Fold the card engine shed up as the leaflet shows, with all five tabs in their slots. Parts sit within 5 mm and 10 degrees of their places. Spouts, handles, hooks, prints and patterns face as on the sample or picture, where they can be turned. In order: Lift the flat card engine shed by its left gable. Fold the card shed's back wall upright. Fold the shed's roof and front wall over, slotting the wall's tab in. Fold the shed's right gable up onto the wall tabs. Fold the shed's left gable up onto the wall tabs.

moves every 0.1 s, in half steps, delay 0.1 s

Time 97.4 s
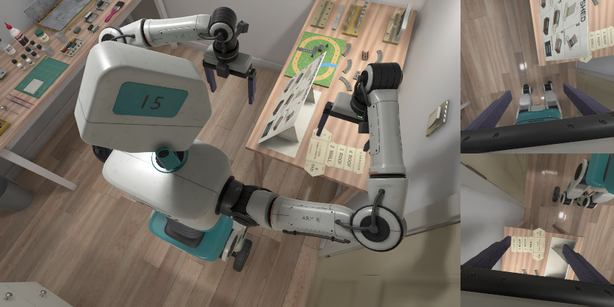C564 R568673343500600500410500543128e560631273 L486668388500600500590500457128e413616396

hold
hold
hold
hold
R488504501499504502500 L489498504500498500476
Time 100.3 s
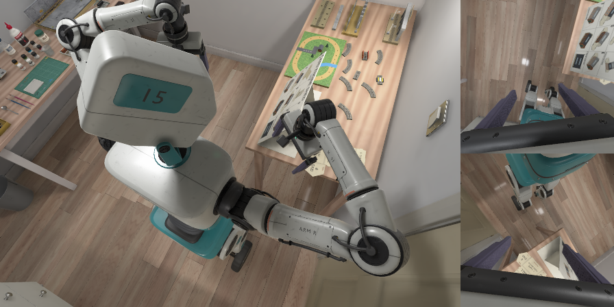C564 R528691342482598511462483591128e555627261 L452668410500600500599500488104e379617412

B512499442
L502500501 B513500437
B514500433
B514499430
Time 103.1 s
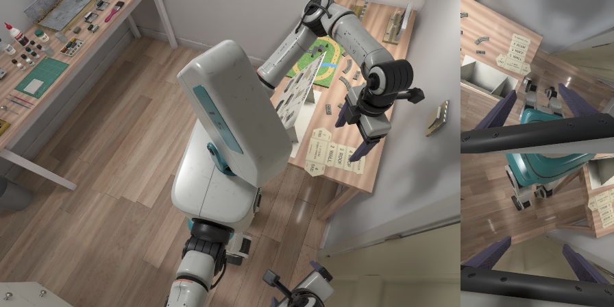C564 R524691247505598520577483562128e454627199 L569668339500600500516500401104e551617410

hold
L500500500
hold
hold
R498506503505506504460 L504506505500498500500
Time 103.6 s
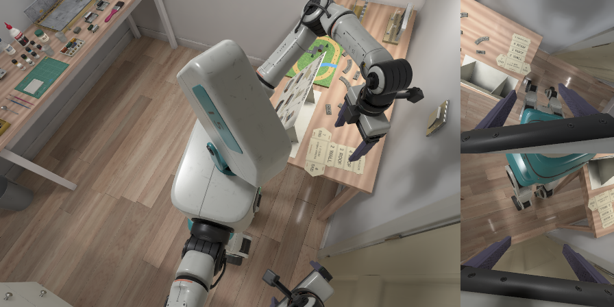C564 R524691247505598520577483562128e454626199 L569668339500600500516500401104e551617410

R492514507513514510460 L506512512500496500500
R486526512525526516460 L512524524500492500500
R482538517538540523500 L518534533500486500500
R482546521547550530460 L522542541500482500500
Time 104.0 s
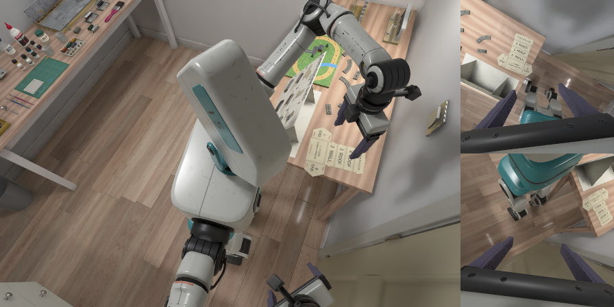C564 R522695249500594533587483547107e454631196 L571672343500600500521500402104e551619413

R482548521549552531460 L522544544500482500500
R487538518538540526460e475624474 L517536535500486500500
R491524516524524518460e483560492 L509524522500492500500
R492518511516518515460 L508518519500494500500
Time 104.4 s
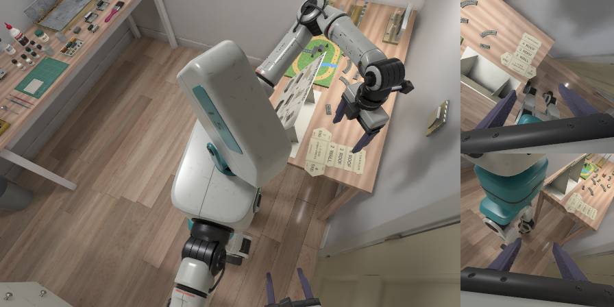C564 R519704253498578562599493511067e449656189 L575681351500600499533500405104e550626421

R491518508516518515480 L508518519500494500500
R495520506518520513500e484450515 L508518516503494500500
R497524508524526515500e486452515 L508522519503492500500e493506512
R495536514535538526500e489470512 L515536531500486500500e489518524
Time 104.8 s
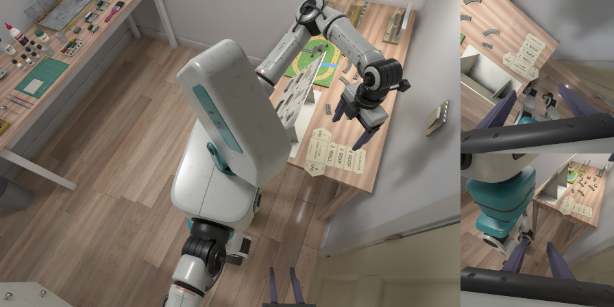C564 R518708255501568573600504496038e445650191 L576685355500600500537500407104e550628424

R494548521547550537500 L519548542498482499500e491530533
R499558522551554543500 L521556546500480500500
R503566522550550547500 L521556543500480500500
R511576528551544553500 L519556542500480500500
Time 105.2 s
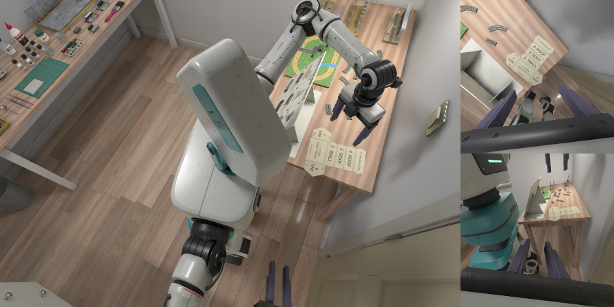C564 R517719260516541590586539467036e444649192 L581696364500600500550500413104e548634431

R522580541549536554500 L518558543500480500500
R538574563543530549500 L517558540501480498500
R551566583535524543500 L517560540503480500500
R558556590528518536500 L516560539500480500500
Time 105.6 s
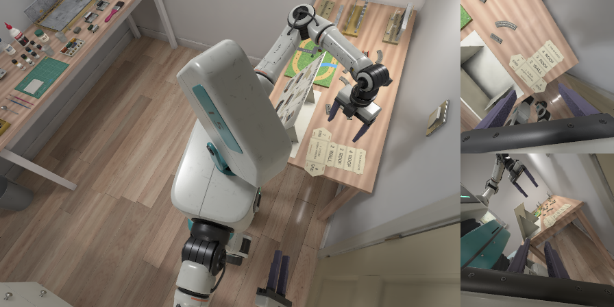C564 R524736271529515594554579470036e450673188 L584709373500600500562500422104e546643437

R562548594522516531500 L513562540500480500500
R566540596520512527500 L510562540500478500500
R564536598518510523500 L507562538500480500500
R567534597514508521500e561586545 L504562538501480498500
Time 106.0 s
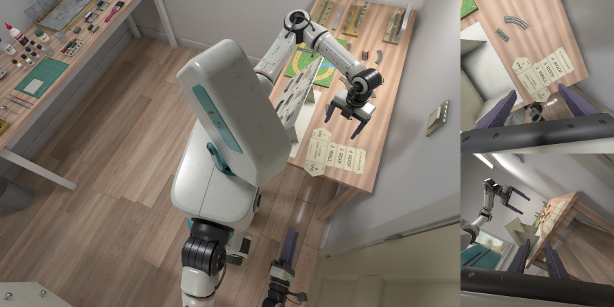C564 R538746292536505593531593483036e457701194 L587722382499600499574500433104e543651442

R567532597510506520500e570576550 L501562538501480498500e480542520
R569528599510504517500e573570557 L500562537500480500500
R569526599508502516500 L499562539500480500500
R570524597508500516500 L497562538501480498500
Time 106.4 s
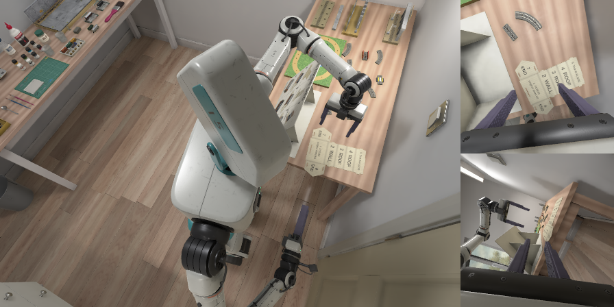C564 R553753315539501592516598492036e472720206 L587737390500600500584500445104e539659446

R570524597506498515500 L494564535500480500500
R570522597506498512500 L494564535500482500500
R570520594504496511500 L492564534500482500500
R562518584503494510500 L490556530500484500500
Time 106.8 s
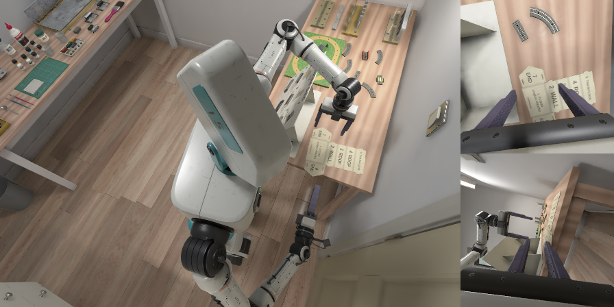C564 R568758337537499593506600498036e490730224 L586751398499600500591501458104e535664449

R553514569501496508500 L492546524501486498500
R535510546501498506500 L495532516501490498500
R521504526500498503500 L497518508
R508502509 L499506502500498500500
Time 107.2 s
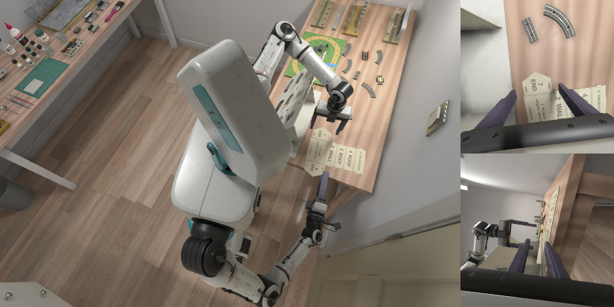C564 R578761350533499594500600501036e503731240 L585760403500600500594500467104e532666450

hold
hold
hold
R500500500 L500504500
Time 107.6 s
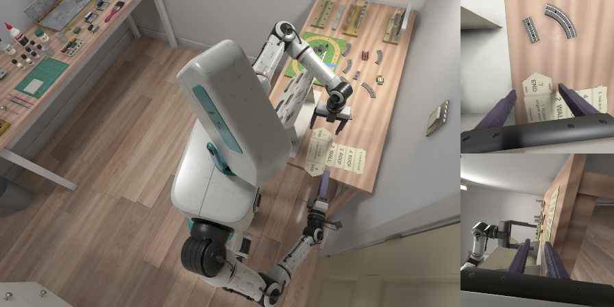C564 R578761351533500594500600500036e505731241 L585760403500600500595500467104e532666450

R500500500499498502500 L500512500
R499500502e508496499 L503524500e507508498
R499500502500496500500e510494500 L503534500e509512494
R500500503500494500500 L500538500e509508494
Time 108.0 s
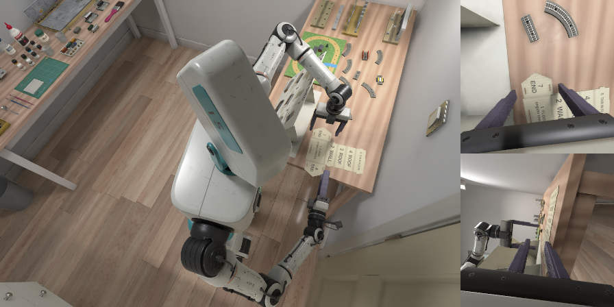C564 R578761351532500595499600500036e506731241 L585764403500600500595500467104e533667450

R500500503500494500500 L501534498e510506493
R498500503 L500526500
L500516500
L500508500
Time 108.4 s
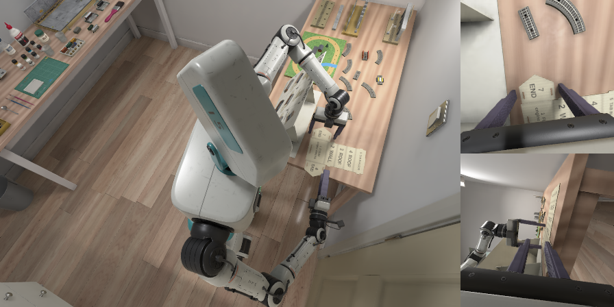C564 R578761352529500596500600500036e508730241 L585771403500600500594500467104e536669448

hold
hold
L500504500500500500477
hold
hold
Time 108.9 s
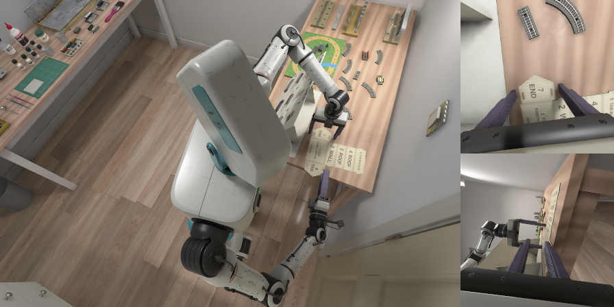C564 R578761352529500596500600500036e508730241 L585771403500600500594500467104e536669448

hold
hold
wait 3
L500498500
R502502504 L500490500
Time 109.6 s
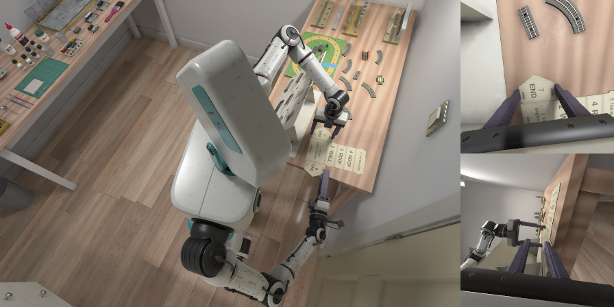C564 R578761352529500596500600500036e508730241 L585771403500600500594500467084e536669448

R503500510 L500474500500504500500
R503500512 L499464502500508500500
R503500512 L496464502500512500500
R503500512 L497470500499516502500
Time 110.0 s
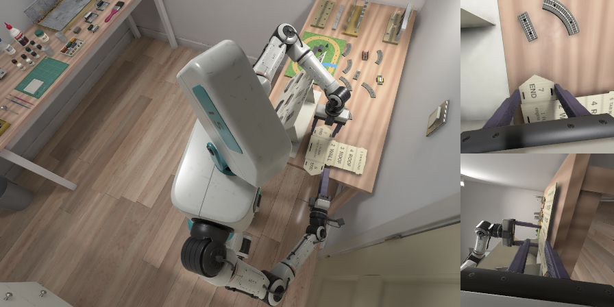C564 R579761354529500596500600500036e508730243 L585765403500600500593500463084e534668449

R503500510 L497482500499514502500
L499490502500508500500
R500500503
hold
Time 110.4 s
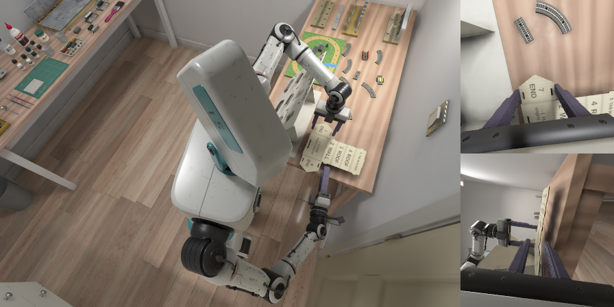C564 R579761355529500596500600500036e509730245 L584761403500600500590500455084e532668450

hold
hold
R506502515
R511504533
R514502548
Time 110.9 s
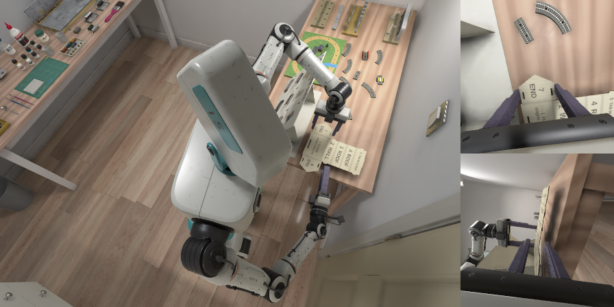C564 R580761357529500596500600500036e509730246 L584761403500600500590500456084e532668450

R515502551500500500464
R511500536
R505500516
hold
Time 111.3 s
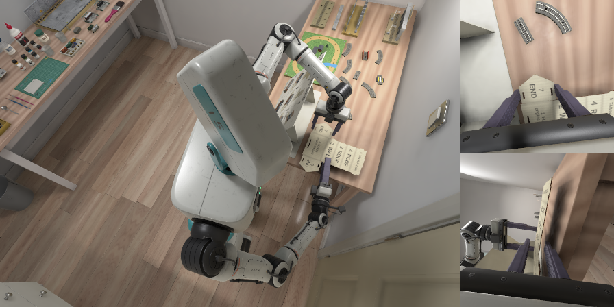C564 R582762366529500596500600500036e513730256 L584762403500600500590500456084e532668450

R499500502
hold
hold
hold
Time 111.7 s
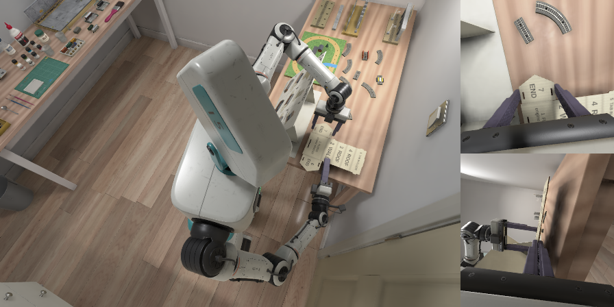C564 R583762367529500596500600500001e513730257 L584762403500600500590500455084e532668450

hold
L501500498500500500519
hold
hold
L500498500
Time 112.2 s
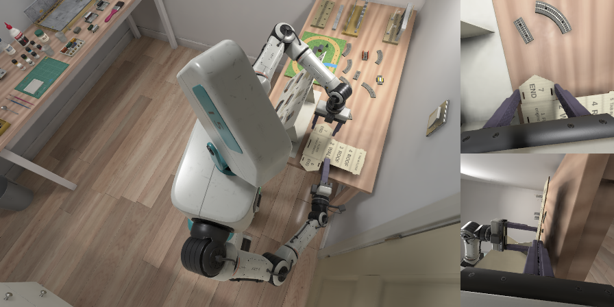C564 R583762367529500596500600501001e513730257 L584762403500600500589500455084e532668450

hold
hold
R501500498496498495500 L501498498
R501500498494498488500 L504494498497500500500
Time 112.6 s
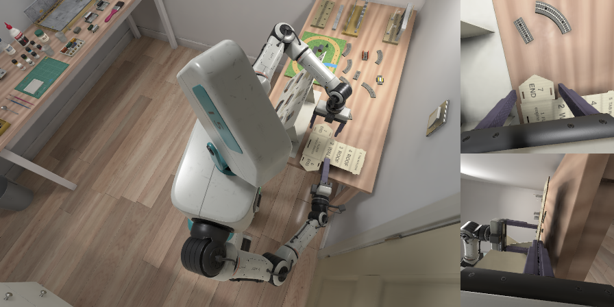C564 R582762367529500596500600500001e513730257 L584761403500600500590500455103e532668450

R504500498491500478500 L508488496493502502460
R504500495485502469500 L515482494489502504460
R506500489482502464500 L521480488486502509460
R508498483480502460500 L526482482482502511500
